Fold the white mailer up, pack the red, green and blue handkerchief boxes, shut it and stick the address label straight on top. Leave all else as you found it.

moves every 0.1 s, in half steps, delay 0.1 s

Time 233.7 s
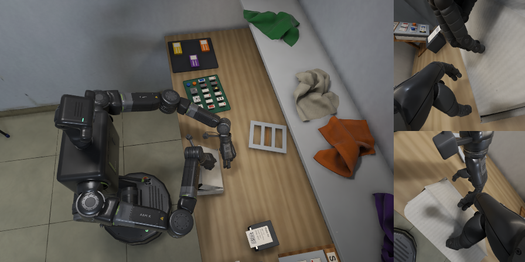C562 R523819373478597491591524534080t515499624i524594625m507593625r490541565l479539559e498760291 L555838387505600501478500597071t515496625i524410625m507410625r490459566l478461559e479769436

L488528481
L489516493500500500500
hold
hold
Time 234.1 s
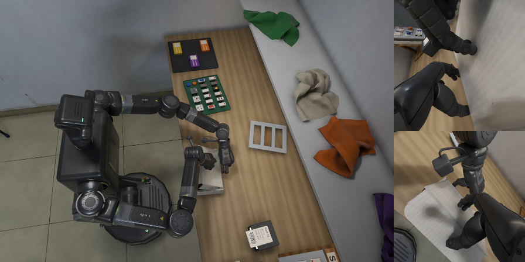C562 R523819373478597491591524534079t515499624i524594625m506593625r490541565l479539559e498760291 L553842384507600500480501598072t515496625i524409625m507410625r490459566l478461559e479772432

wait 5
R498502500503500494500i500498501 L496496500
R498504498505500488500t500501500i500499501r500500501 L494496499e501492506
R496506498506500484500m500501500
R496506498506500484500t500503500m500499500r500500501l500500501
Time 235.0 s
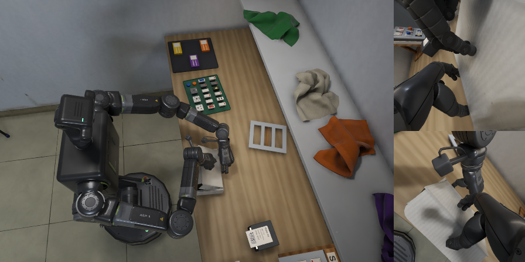C562 R523819373481598492592521535079t515499624i524593625m507593625r490541565l479539559e498760290 L553842384507600500480501598072t515496625i524409625m507410625r490459566l478461559e479772433

R498506500506500484500
R500506498508500485500t499507501i499499500m500498500
R500506498506500484500t500509501i499498500m500497500r500500499l500500498
R500504498506500484500t500510501i500497500m500496500r500500497
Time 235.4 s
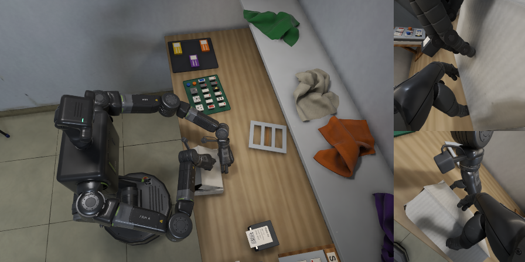C562 R523821373491599496593510535078t515500624i524593626m506592625r490541566l479539560e497762287 L553842384507600500480501598072t515496625i524409625m507410625r490459566l478461559e479771433

R500504500506500484500i500497500l500500498
R502506500508500485500t500508500m500498500r500500498l500501498
R502506500506500484500
R502506498506500484500i500499500m500499500
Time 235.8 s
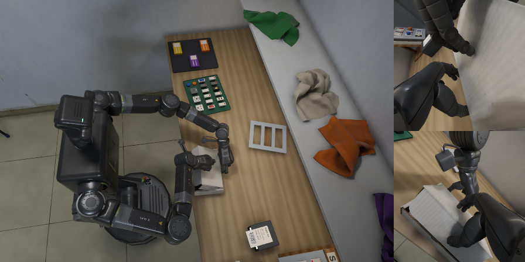C562 R524822373500600500594500535069t515505625i523589626m506588625r490540563l478539557e496764285 L553842384507600500480501598072t515497625i524409625m507410625r490459566l478461559e479771433

R502506500506498484500 Lt501501500
R502506500506500484500r500500499
R502506500506500484500e495510493
R500508498508500483500
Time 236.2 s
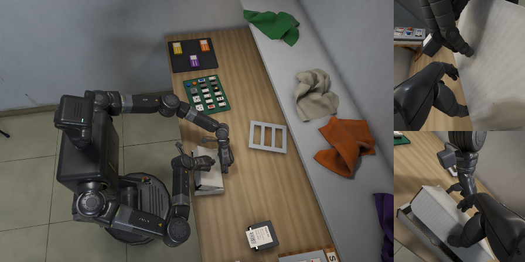C562 R525823373511599503593489535067t515506624i523589626m506588625r490540562l478540556e495767284 L553842384507600500480501598073t514497625i524409625m507410625r490459566l478461559e479771433

R498514498508500479500
R492520497508500477500
R490520499508500479500
R490522499508500483500
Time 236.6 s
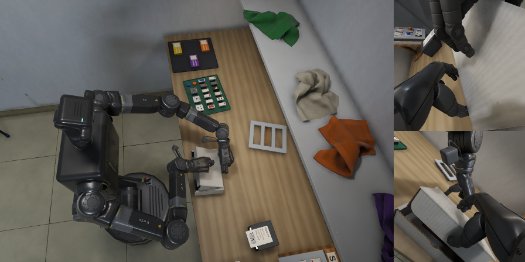C562 R524826373523597508591475535067t515506624i523589626m506587625r490540562l478540556e492772282 L553842384507600500480501598073t514497625i524409625m507410625r490459566l478461559e479771433

R490520499t500510500i500496500m500496500l501500499
R490518499500500498500r500501499 Lt502500499
R492516499495500510500t500509500i500496500m500496500e505496507
R492516501492500517500t500506500i500496500e509488511
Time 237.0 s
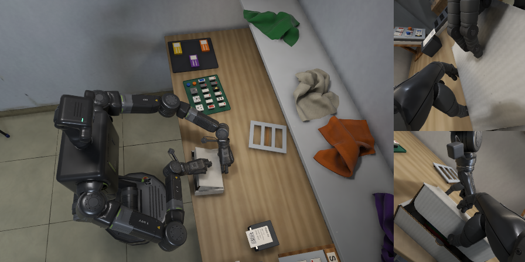C562 R523829373528595510589470534063t515509624i524588626m506586625r490541561l479540556e491775281 L553842384507600500480501598073t514497624i524409625m507410625r490459566l478461559e479771433

R494514501494500516500m500496500r500500501l500500501 Lt502501500
R496508500m500497500
hold
Lt501501501
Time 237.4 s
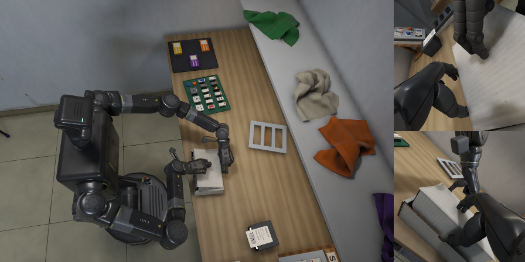C562 R521831373521597508591478534063t516508625i524587626m506586625r490541562l479540556e492774282 L553842384507600500480501598073t515497624i524410625m507410625r490459566l478461559e479771433

R498504500
R494508499t500504500i500499500m500498500
R486514499500498498500t501500500i500499500m500499500
R482516496498496502500t500499500i500501500m500501500 Lt502499500
R484512496492498517500t500499500i500501500m500501500
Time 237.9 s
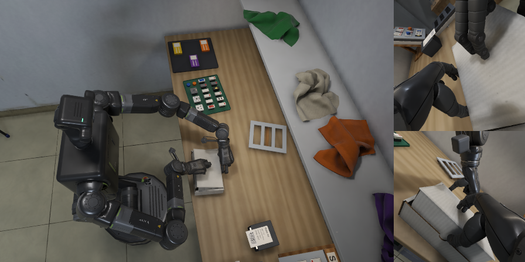C562 R521831373522597508591477534065t517507625i524588625m506587625r490541562l479540556e492774282 L553842384507600500480501598074t515499625i524410625m507410625r490459566l478461559e479771433

R488508499487498531500 L498492502t501498500
R492506501486500537500t500498500i500500501m500499500 L500484502
R494508501486500539500t499492500i500506500m500505500r500500501l500500501e516472522 L506468503t500499500
R498508502486500537500t499491500i500508500m500507501r500500502l500500502 L510450503500498500500t499500500
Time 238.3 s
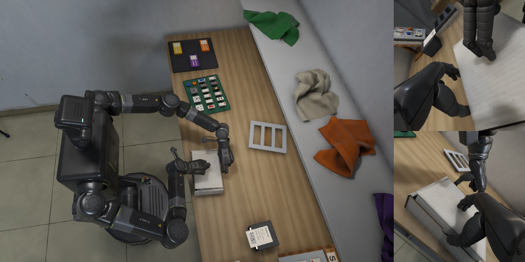C562 R518834372504600501593496536070t517506625i524592626m506591625r490541562l479540556e494771285 L553841384507600500480501598072t516497625i524409625m507410625r490459566l478461559e479770434

R500506502489500529500m500507501 L505440515502492500500t499498500i500501500m500501500
R500504502t499497500i500504500m500506501r500500502 L492442535502486502500t499492500i500504500m500504499r500500498l500499499
R498502502497500506500i500498500l500500501 L472452561502476504500t499496500i500505500m500505500r499500500l501500500
Rm501506501r500499502 L449464585501464506500t500496500i500505500m500505500
